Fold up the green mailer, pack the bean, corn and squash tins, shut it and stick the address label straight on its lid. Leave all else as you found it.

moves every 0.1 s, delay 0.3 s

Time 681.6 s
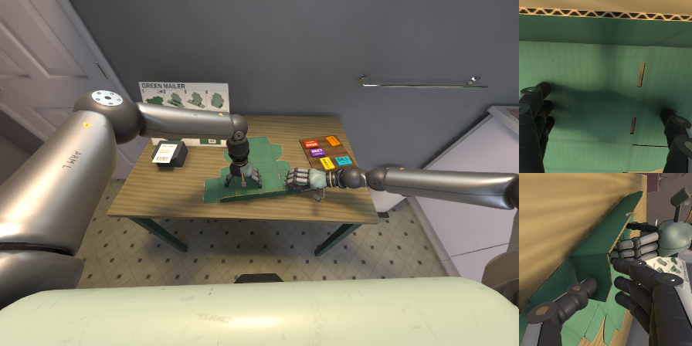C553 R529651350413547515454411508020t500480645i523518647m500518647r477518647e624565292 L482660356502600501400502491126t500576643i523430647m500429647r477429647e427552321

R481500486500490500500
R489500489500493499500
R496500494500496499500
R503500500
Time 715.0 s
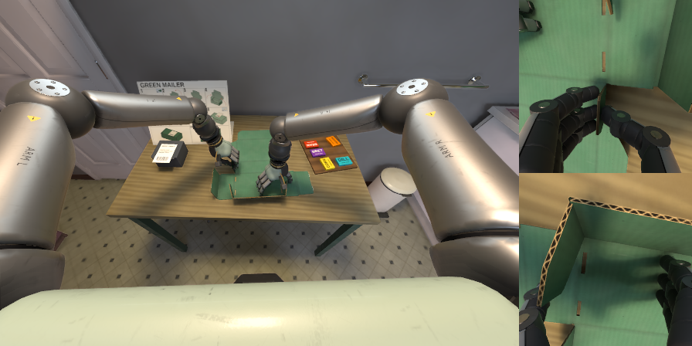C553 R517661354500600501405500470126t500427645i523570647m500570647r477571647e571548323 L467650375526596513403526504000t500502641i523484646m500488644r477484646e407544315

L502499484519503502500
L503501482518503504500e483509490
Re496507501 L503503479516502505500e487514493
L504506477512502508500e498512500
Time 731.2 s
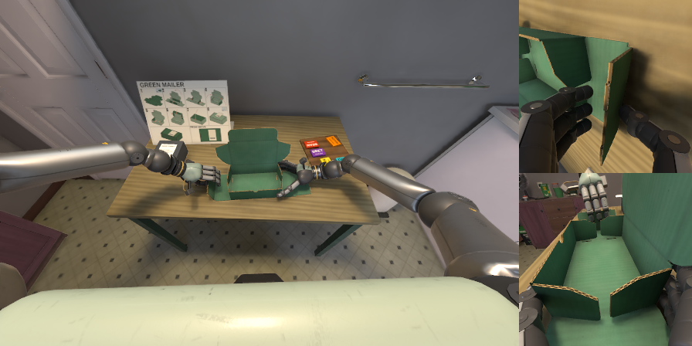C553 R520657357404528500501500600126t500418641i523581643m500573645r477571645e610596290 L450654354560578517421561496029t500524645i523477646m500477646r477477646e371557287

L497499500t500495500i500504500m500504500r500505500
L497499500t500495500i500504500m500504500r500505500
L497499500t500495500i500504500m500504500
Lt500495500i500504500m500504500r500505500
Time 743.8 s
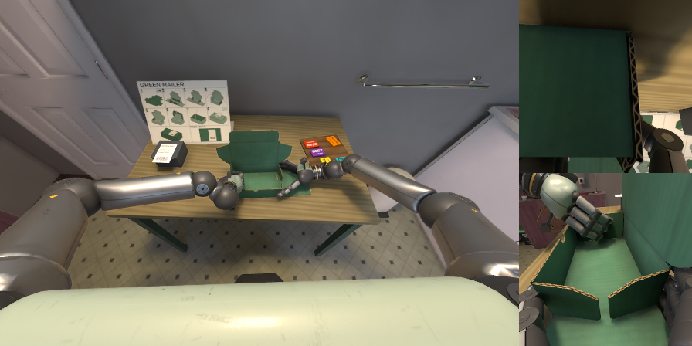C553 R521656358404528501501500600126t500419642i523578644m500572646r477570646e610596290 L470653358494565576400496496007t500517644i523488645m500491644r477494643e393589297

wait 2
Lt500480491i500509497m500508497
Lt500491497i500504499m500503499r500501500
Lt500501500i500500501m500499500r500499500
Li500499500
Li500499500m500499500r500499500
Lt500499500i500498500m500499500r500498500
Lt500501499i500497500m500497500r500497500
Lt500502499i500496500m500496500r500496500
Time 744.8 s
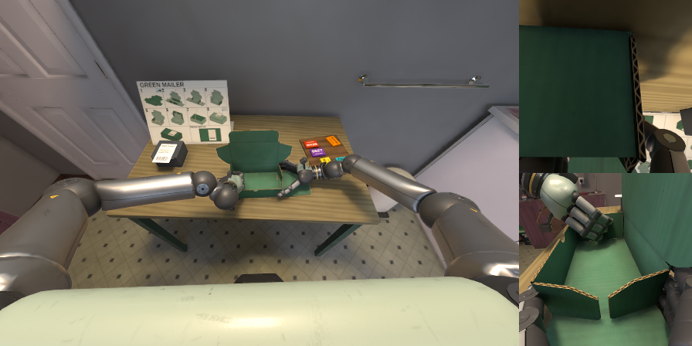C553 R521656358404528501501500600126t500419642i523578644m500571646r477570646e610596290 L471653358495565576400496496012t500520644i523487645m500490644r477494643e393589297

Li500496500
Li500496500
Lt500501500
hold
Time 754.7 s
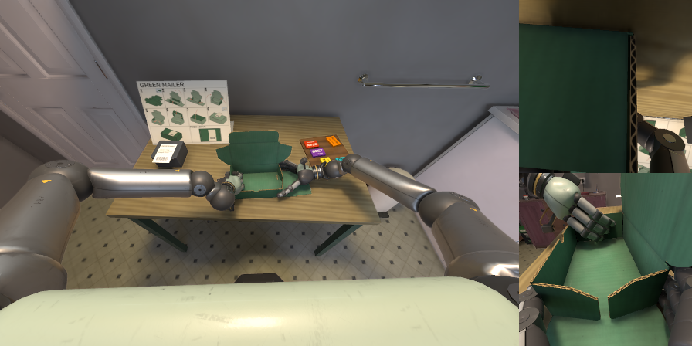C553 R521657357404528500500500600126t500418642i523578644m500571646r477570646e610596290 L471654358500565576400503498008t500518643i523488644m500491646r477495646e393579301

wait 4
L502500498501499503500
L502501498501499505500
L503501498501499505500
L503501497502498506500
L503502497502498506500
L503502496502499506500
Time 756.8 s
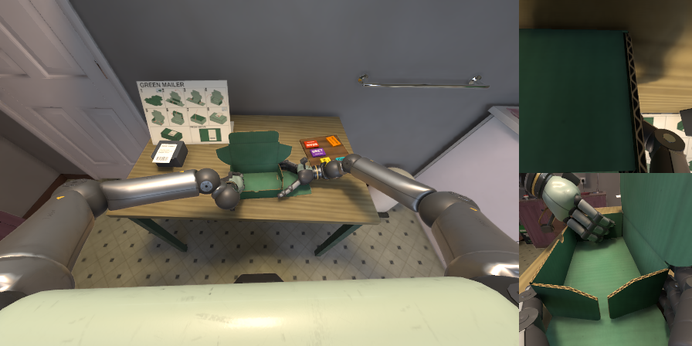C553 R521656357404527500500500600126t500415640i523578644m500572645r477571646e610596290 L471654358493566575400493497008t500518643i523488645m500492645r477496645e396591297

R521497500i500506497m500506499r500506499
R521497500t500499500m500508497r500508497
R514498500t500502501
Rt500503502i500501499m500503498
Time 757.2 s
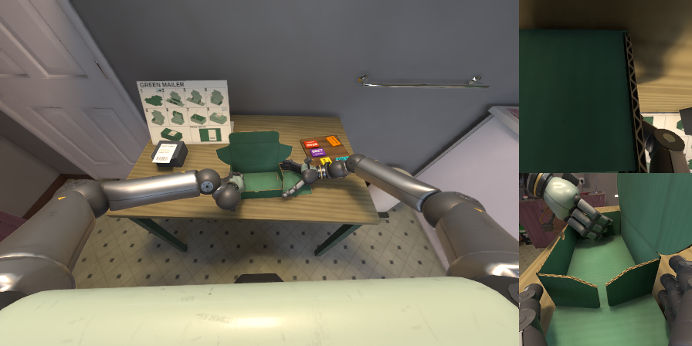C553 R527656358404527501501500600126t500415639i523581642m500575645r477575645e612594289 L471654358493566575400493496008t500517643i523488645m500492645r477496645e396592297

R500499500i500499500
Ri500498501
R501498499501499499500t500504502i500499501m500499501r500499501
R509494494505493496500t500507504i500496503m500495503r500495503
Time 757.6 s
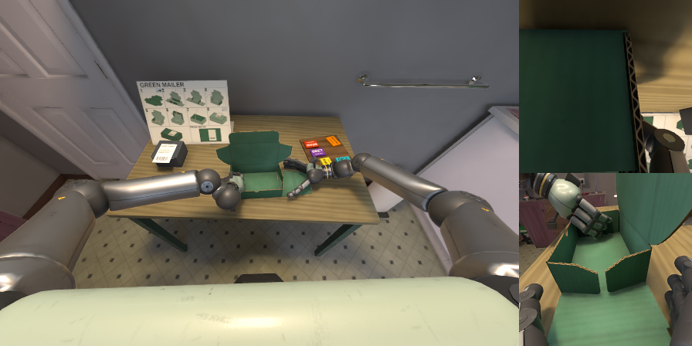C553 R531656358404528501501500600126t500416640i523584640m500581643r477580643e613593289 L471654358493566575400493496007t500517643i523488645m500492645r477496645e396592297

R518488489510487494500t500510504i500493505m500492504r500492504e507471513
R521482487512485492500t500511503i500490505m500489503r500489503
R517479485513484491500t500509502i500489504m500488502r500488502
R507473487518481488500i500488502m500490501r500490501
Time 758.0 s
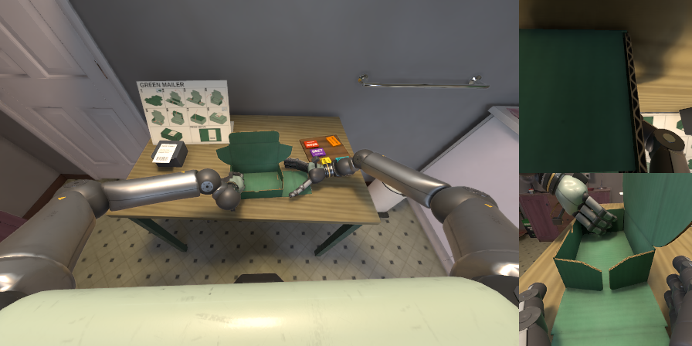C553 R535653356406533494491493599126t500422643i523581643m500577645r477577645e615587292 L471654358493566575400493496007t500517643i523488645m500492645r477496645e396592297

R497470490522478486500t500501500i500490501m500491500r500491500
R489471493524476485500t500501500i500490500m500490500r500491500
R484475495524477484500t500504500i500490500m500489500r500489500
R472480497525477484500t500508500i500489500m500489500r500489500
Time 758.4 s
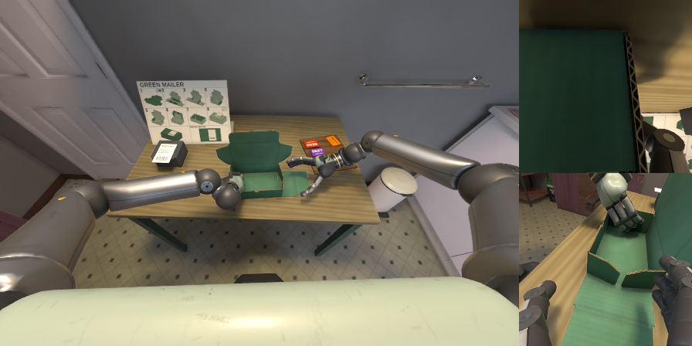C553 R539643350417552480462472588116t500430645i523567647m500564647r477564647e618571296 L471654358493566575400493496007t500517643i523488644m500492645r477496645e396592297

R458486498525477484500t500510500i500489500m500489500r500489500
R445491500524477485500t500511500i500489500m500489500r500489500e460475533
R436492502523478485500t500510500i500489500m500489500r500489500
R432495504523480486500t500510499i500489500m500496500r500496500
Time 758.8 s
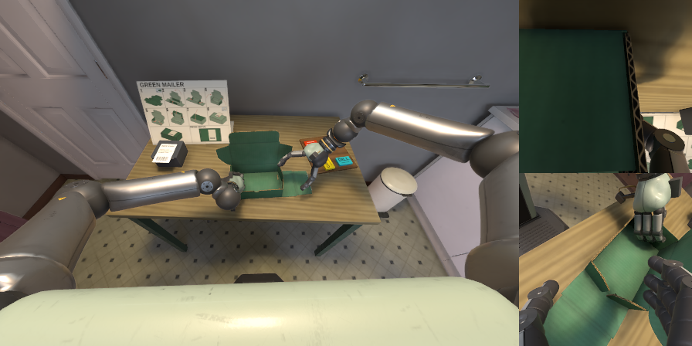C553 R527635350440577479427459555097t500436646i523554647m500551647r477551647e612558304 L471654358492566575400493496007t500517643i523488644m500492645r477496645e396592297

R433499506523483488500t500510499i500496500m500496500r500496500 Lt500476488r500512494
R434504510523486490500t500510500i500496500e434488523
R438507513521489492500t500511500e434491517 Le506495507
R459511510515492495500t500505500i500495499m500496499r500496499
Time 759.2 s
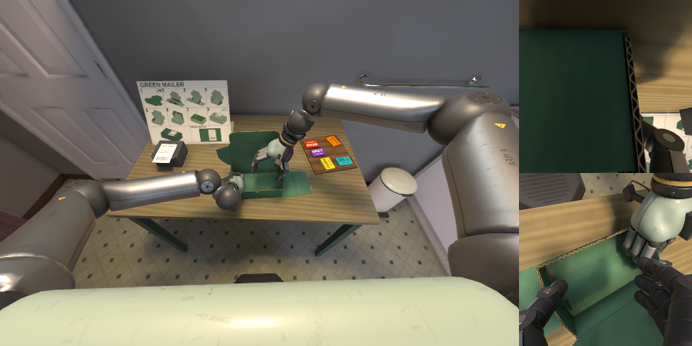C553 R500633352463593493408464516078t500447645i523543647m500543647r477543647e588549318 L471654357493566575400493496007t500517643i523488644m500492645r477496645e396592297

R481515504507495497500t500499500i500499500m500499500r500499500
R496519501499498499500t500500499i500499500
R501518500495500500500
R502511500496500500500t500512499i500494500m500495500r500494500
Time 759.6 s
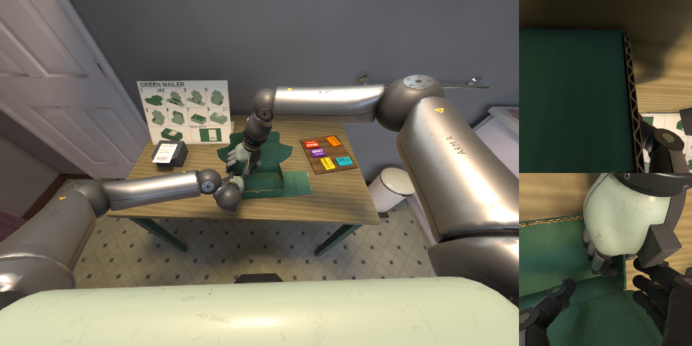C553 R482637357472595509404472496067t500455645i523540646m500540646r477540646e570547323 L472654357493566575400493496007t500517643i523488645m500492645r477495645e397592297

Rt500501500i500501500m500500499r500500499
Rt500501500i500501500m500501500r500500499
Rt500499500r500503500
hold
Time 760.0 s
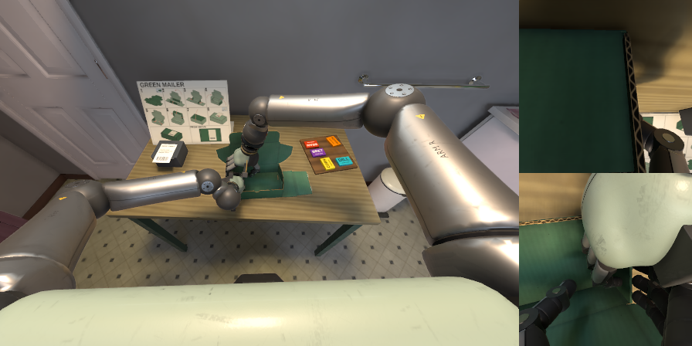C553 R481644357473596505404473496063t500458645i523538647m500539647r477538647e565551323 L471654357493566575400493496007t500517643i523488644m500492645r477496645e397592297

hold
R501499500
R503499500
hold
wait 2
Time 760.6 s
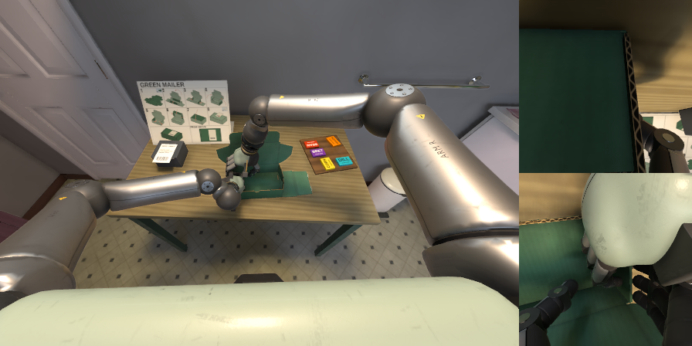C553 R481643357472596505404473496065t500458645i523540647m500540647r477541647e565551324 L471654357493566575400493496007t500517643i523488645m500492645r477496645e397592297

R500503500498500500500
R501507500497501500500
R501509499
R502509499499500500500
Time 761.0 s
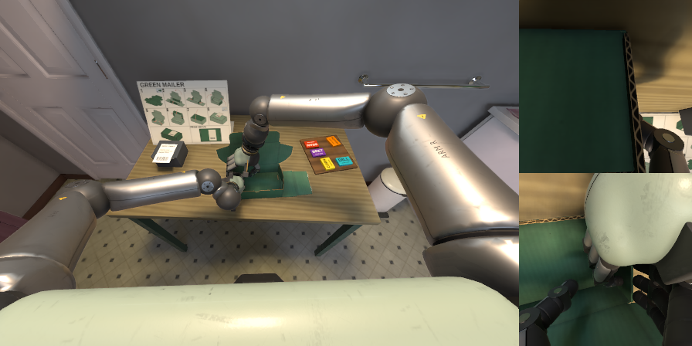C553 R482644357472596504404473496065t500458645i523540647m500540647r477541647e565551324 L471654357492566575400493496007t500517643i523488645m500492645r477496645e397592297

R503510499
R504512499
R505513498m500499500
R504514498r500498500
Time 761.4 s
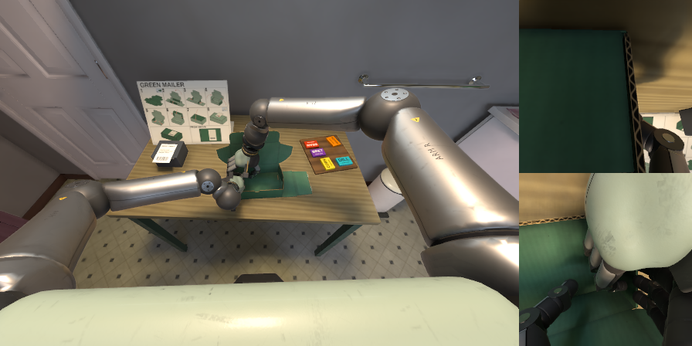C553 R482647358472596502404472498066t500458645i523541646m500541646r477541646e564553324 L471655358492566575400493496007t500516643i523488644m500492645r477495645e397592297

R503514498i500497501
Ri500496501m500496501
R503513498r500496501
Ri500495501m500495501r500495501
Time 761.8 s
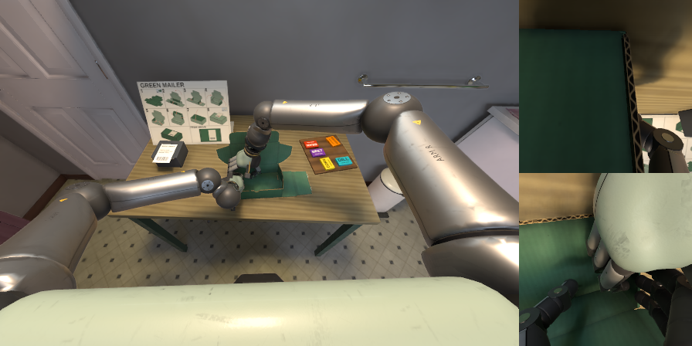C553 R482648359469595502405469497068t500458645i523543646m500543646r477543646e566555324 L471655358492567574400493495005t500516643i523489644m500492645r477495645e396593297

Rm500494501
Ri500494501r500494501 Lt500479489i500502500r500514493
R503515498i500493502m500493502r500494501
R504516498r500493501
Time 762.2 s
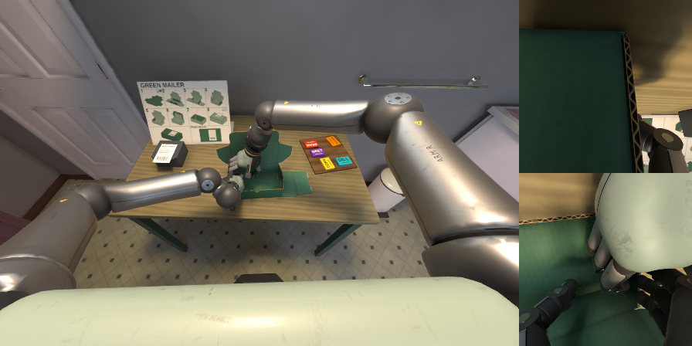C553 R482648359468595502405468497068t500458645i523543646m500543646r477543646e567555324 L471655358492567574400493495005t500515643i523490644m500493645r477495645e396594297

R505518498 Lt500477488i500503499m500513494r500516492
R505519498i500493501m500493501
Ri500492501m500492501r500493500
R504519498r500492500
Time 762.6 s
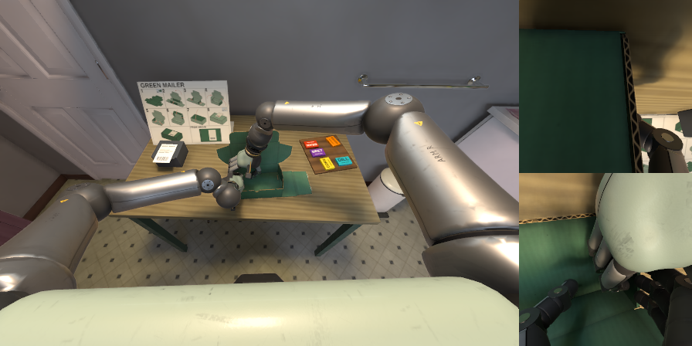C553 R482648359467594502406467497067t500458645i523543647m500543647r477542647e567555324 L471655359492567574400493495004t500515643i523490644m500493645r477495645e397594297

Ri500491501m500491501
Rr500491500
Ri500491501
Ri500490500m500491500 Lt500482492i500501500m500510496r500512495
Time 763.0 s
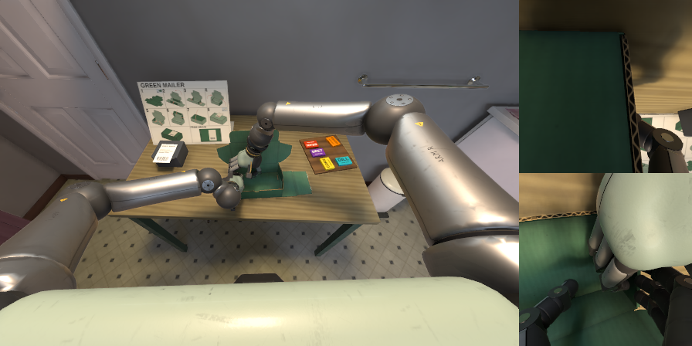C553 R482648359467594502406467497067t500458645i523543647m500542647r477542647e568556324 L471655359492567574400492495004t500515643i523491644m500494645r477495645e397593298

Rm500490500 Lt500494498m500503499r500504499
Rr500491499 L503500497t500501500i500499500m500499500r500499500
Rr500491500
Ri500491501 Lt500500499i500498500m500499499r500499499
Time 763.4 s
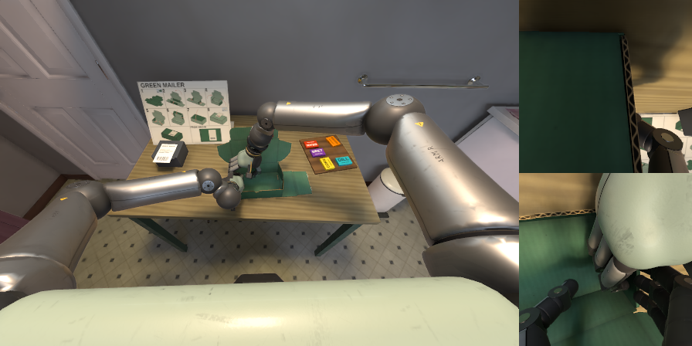C553 R482648359466594502406466497066t500458645i523541646m500541646r477541647e568556324 L471655358492566575400492496005t500516643i523490645m500493646r477495646e397593298

R506519498 Lt500499499m500499499r500499499
Lt500501499i500496500m500497500r500497500
Ri500490501 Lt500506500i500491501m500491501r500491501
Lt500508500i500489501m500488501r500488501
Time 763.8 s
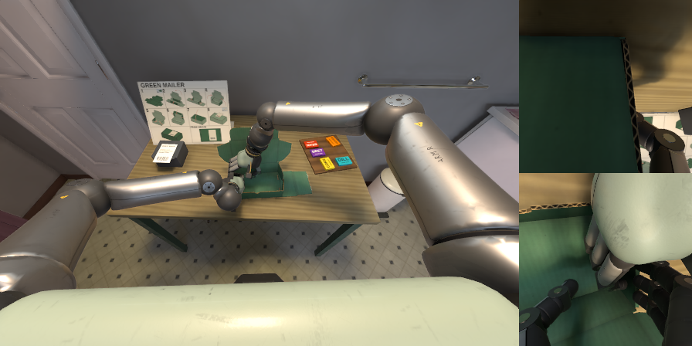C553 R482648359466594502406466497065t500458645i523541646m500541646r477541646e568556324 L471655358492565576400492496009t500519644i523489645m500492645r477494646e397591299

Lt500508501i500489502r500488501
Rm500491501 Lt500504501i500490502m500493501
Lt500501501i500491502r500495500
Lt500498501i500492502
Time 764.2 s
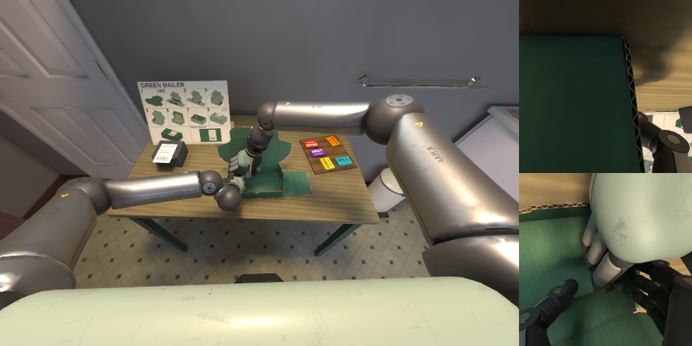C553 R482648359466594502406466497065t500458645i523541647m500541646r477541647e568556324 L471655358492564576400492496022t500524644i523482645m500484646r477485646e397591299

Li500492502
Ri500489500m500490500 Lt500497500
L500502500i500493503
R506520497
Lt500499500
R506521497
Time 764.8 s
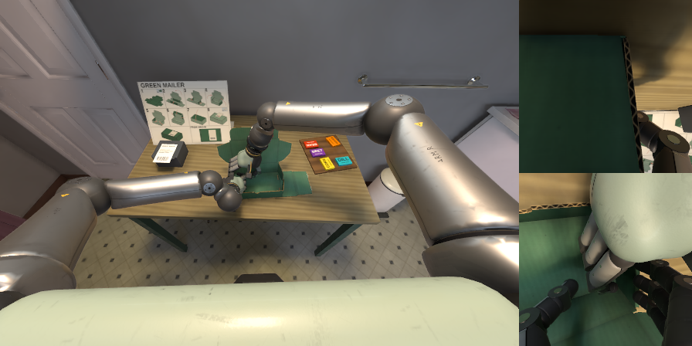C553 R482648359466594502406466497065t500458645i523541647m500541647r477541647e568556324 L471655358491564576400492496028t500525645i523478646m500479647r477479646e397591300

R506522498 L499503500
R507523498
R507524498 Li500494502
hold
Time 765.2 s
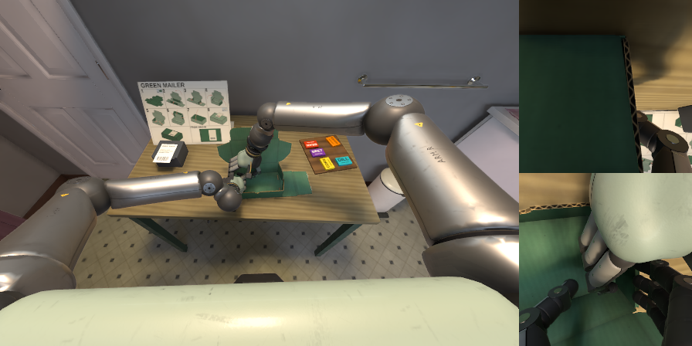C553 R482648359466594502406466497065t500458645i523541646m500540646r477540647e568556325 L471655358491564576400492496027t500523645i523478646m500479647r477479646e397591300

R507524497
Rm500490501
hold
Li500495502
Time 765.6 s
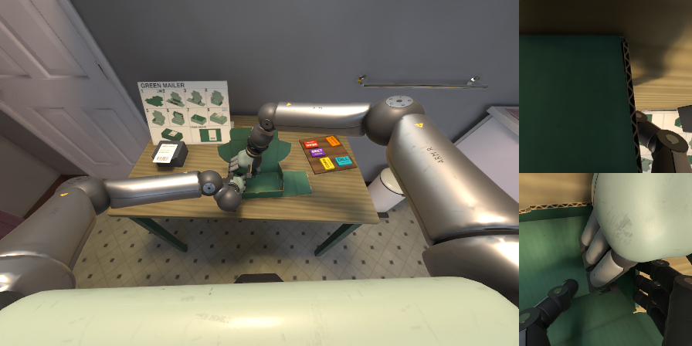C553 R482649360465594502406465497065t500458645i523541646m500541646r477541647e568556325 L471655358491564576400492496026t500523645i523478647m500479647r477479646e397591300

Ri500488501 Lt500499500i500499501m500502500r500501500
L500502500t500495500i500504501m500505500r500505500
R507525497 Li500505500
Ri500487500r500490499 Li500505500
Lt500495498i500504499m500503499r500502499
R506523497i500486500m500488500 L499501500t500489496i500506498m500506498r500505499
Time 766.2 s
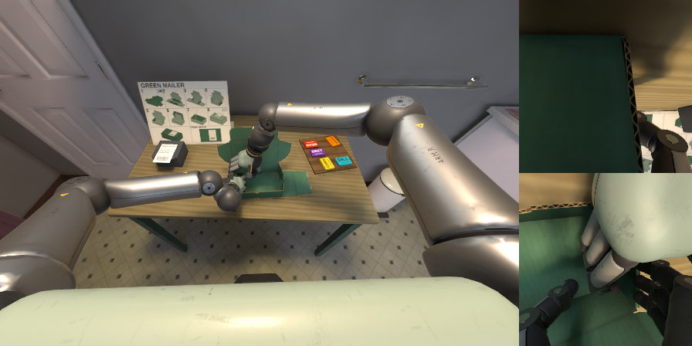C553 R482649360465594502406465497066t500458645i523542647m500541647r477541647e568557325 L471654358492564576400492496024t500522645i523479647m500480647r477480646e397591300

R506520497 L500501500t500485494i500507497m500507497r500506498
R504513497i500486500 L501500500t500488495i500505498m500505498r500504498
R503505497e481493503 Lt500490496i500504499m500504499r500503499
R502499497e483489502 Lt500493498i500501500m500501500r500501500e502499502
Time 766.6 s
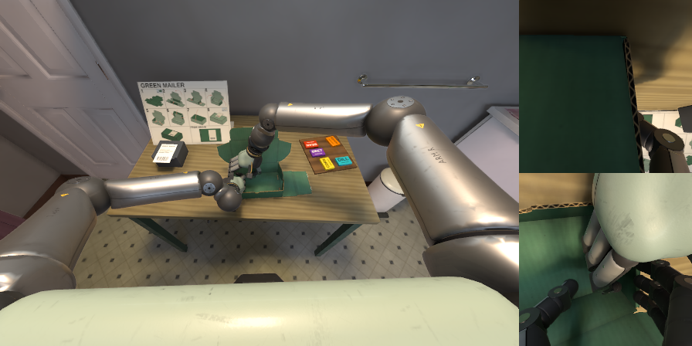C553 R482649359465594502407465497066t500458645i523542647m500541646r477541646e569557324 L471655358491564576400492496015t500518644i523483646m500485646r477484646e397591300

R502495497 Lt500495499i500500501m500500501r500500501
R502495497i500492499m500494500r500497500 Lt500498500r500499501
Ri500496499m500498500r500504501 Lt500499500i500500501m500500501
Ri500506500m500506500r500507501 Lt500500501i500500501r500499501
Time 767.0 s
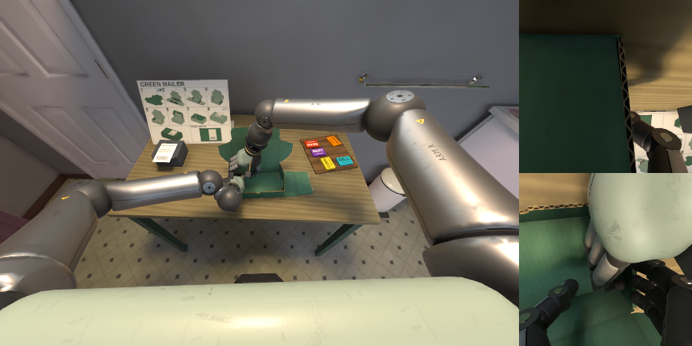C553 R482647358470595501405470498059t500458645i523535647m500535647r477534646e566553323 L472654357491564576400492496006t500513643i523488645m500489645r477489645e398592298

Ri500510500m500509499r500507500 Lt500501501i500499501m500499501r500498501
Ri500510500m500508500r500505500
Rm500505500
hold
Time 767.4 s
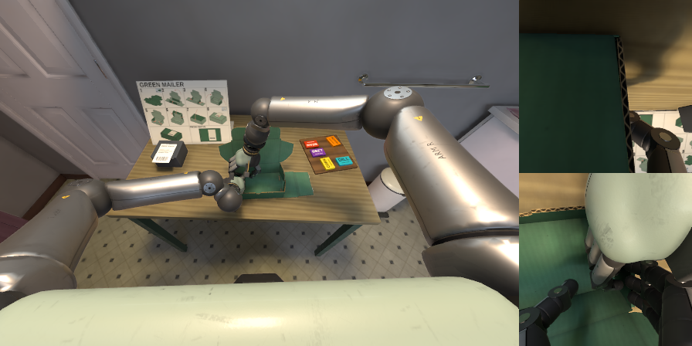C553 R482646357472596502404472498056t500458645i523530646m500532647r477535647e565552323 L471654357491564576400491496007t500514644i523487646m500489646r477488645e397592298

R500500498
hold
Lt500501500
hold
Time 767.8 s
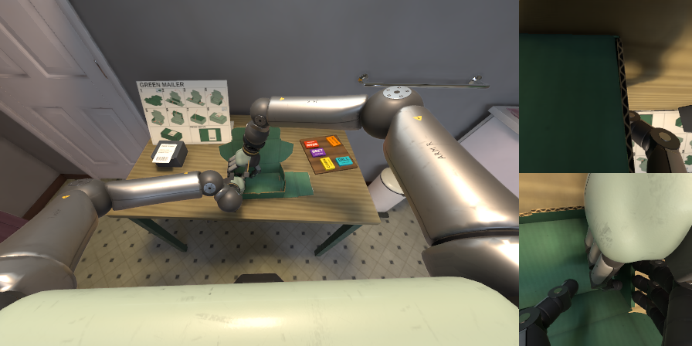C553 R482646357473596502404473498064t500458645i523540646m500540647r477540647e564552323 L472654357491564576400491496009t500515644i523486646m500488646r477486646e398592298

hold
R501494499t500504500i500497500m500496500r500497500 Lt500497499i500502500m500502500r500502500
R501488499t500507500i500493500m500493500r500493500 Lt500490497i500505499m500505499r500505499
R500483499t500510500i500490500m500490500r500490500 Lt500483493i500509497m500509497r500509497
R503481499502500500500t500512500i500488500m500489500r500488500 Lt500483492i500509496m500509496r500509496
R518481499507501502500t500512500i500489500m500489500r500489500 Lt500482491i500510496m500511496r500508497
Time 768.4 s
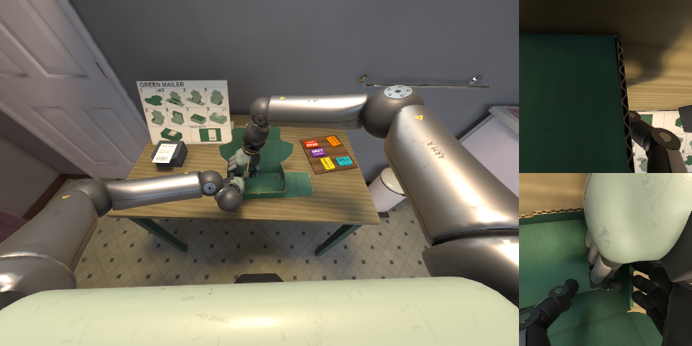C553 R482644357473596502404473498062t500459645i523539646m500539647r477539647e565551323 L472654357491564576400491496008t500514644i523486646m500488646r477487646e398592298

R536483499512501504500t500504500i500498500m500498500r500498500 Lt500480489i500512495m500512494r500508496
R553490497507500508500t500513497i500494499m500493498r500493498e569499483 Lt500478488i500513495m500513494r500509496
R565497495499499512500t500501500i500499500m500498500r500498500e579506473
R573502495495498514500t500502500i500499500m500498500r500498500e580513463 Lt500477487i500514494m500514494r500510496
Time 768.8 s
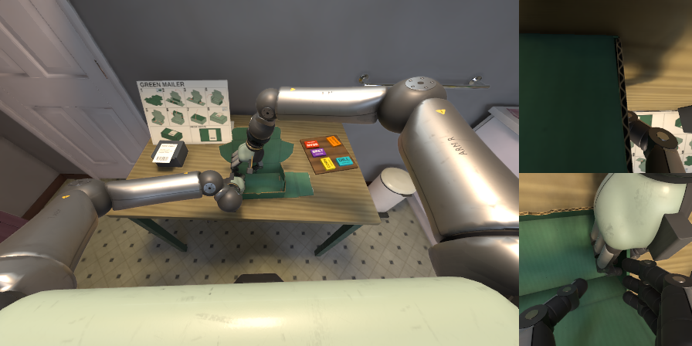C553 R488637357471595509404471496038t500471645i523527646m500527647r477527647e571547323 L472654357491564576400492496004t500511643i523488646m500490646r477491645e398592298

R575504495495498515500t500510498i500494499m500494499r500495499e573514456
R572506498495498516500t500500501i500500501m500499500r500499500e559513455
R570509501494497517500t500503500i500499500m500498500r500498500e544513462
R561515503494497515500t500496502i500501501m500502501r500501501
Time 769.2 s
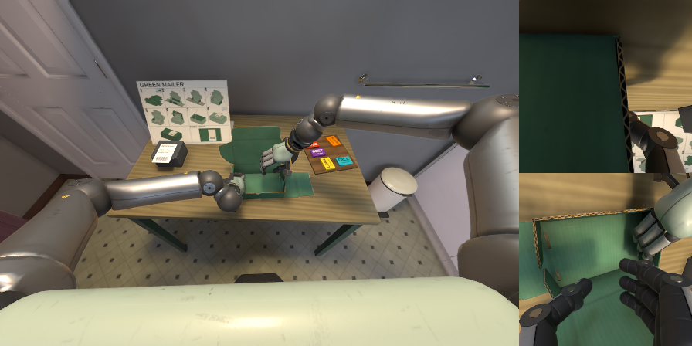C553 R515635355455589508411455495032t500475644i523525646m500524646r477524646e603549311 L471654357491564576400492496003t500511643i523488646m500490646r477491645e397592298

R554520504495498512500t500497501
R544524505497499504500
R534524507499500496500t500498500
R524522507500500492500
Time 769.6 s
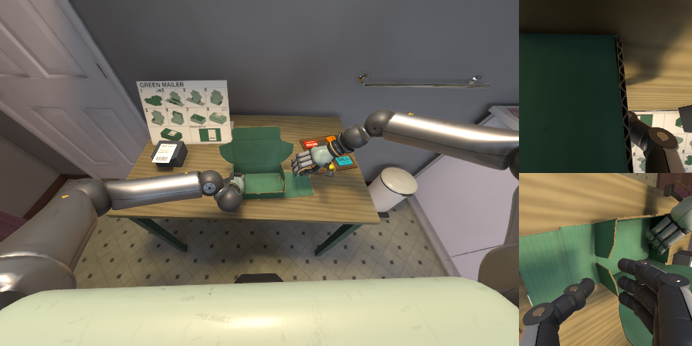C553 R543641356435576500424435496027t500477645i523523646m500522646r477523646e623555294 L471654357491564576400492496003t500511643i523488646m500490646r477491645e397592298

R516518506500500491500
R508510504
hold
hold
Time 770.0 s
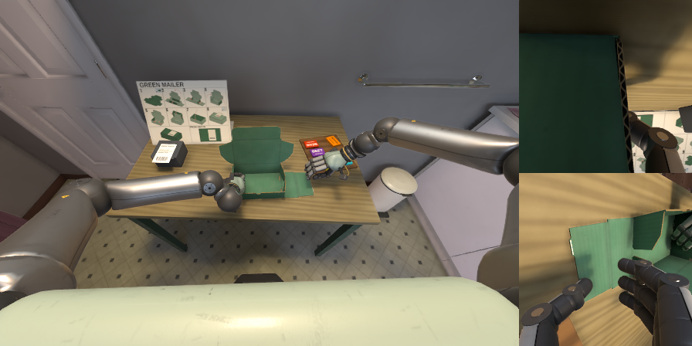C553 R558651358438579498421438497030t500475645i523523647m500523647r477523647e623558293 L471654357491564576400492496003t500511643i523488646m500490646r477491645e397592298

hold
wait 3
R498498499 L498499499
hold
hold
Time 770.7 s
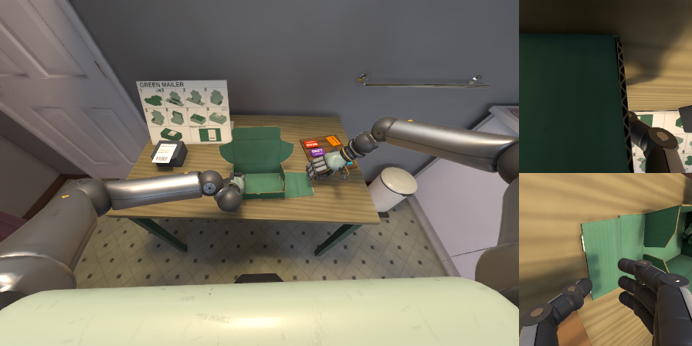C553 R559653359441581498419441497031t500475645i523523647m500523647r477523647e622558295 L471654357491564576400492496003t500511643i523488646m500490646r477491645e397592298

hold
R497504498
R496508498
R494510498
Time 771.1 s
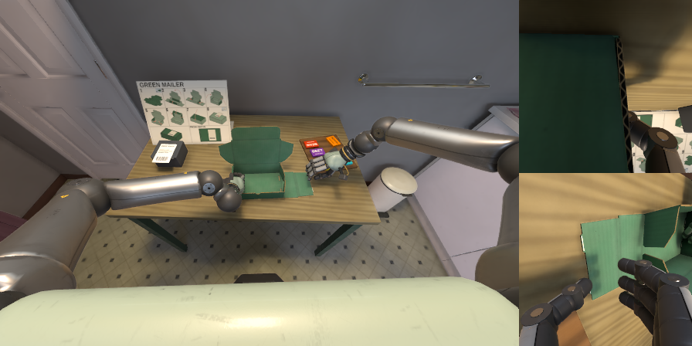C553 R559652359441581498419441497031t500475645i523523647m500523647r477523647e622558295 L471654357491564576400492496003t500511643i523488646m500490646r477491645e397591298

R493509498
R493508498
R494505499501501500500
R493503498
